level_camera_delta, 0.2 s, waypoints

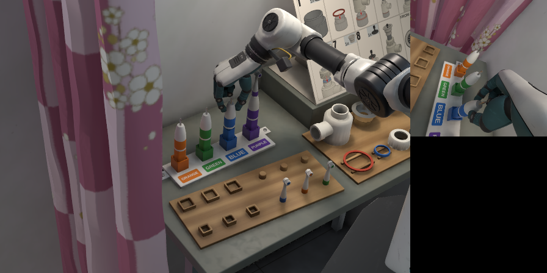R 94 999 1245, -1 100 -1, -98 -1 -21, 9, tips 16 29 124, 16 61 126, 7 44 69, -10 42 62, -21 40 55. Base. Camera 1930, 2 66 75, 100 -4 0

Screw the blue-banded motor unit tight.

R500499500500500500506t500496500i499505500m500500500r500500499l500500499 B501501500
